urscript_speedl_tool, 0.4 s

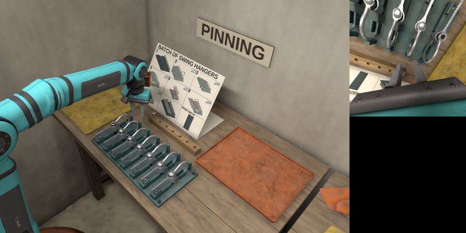R -156 789 920, -1 100 1, -98 -1 18, 28. Base. Camera 900, 0 66 75, 100 0 0

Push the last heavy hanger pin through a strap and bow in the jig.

speedl(in_tool([-0.111, -0.105, 0.021, 0.00, 0.02, -0.63]), a=5)
rq_move(189)
set_base([0.000, 0.000, 0.000])
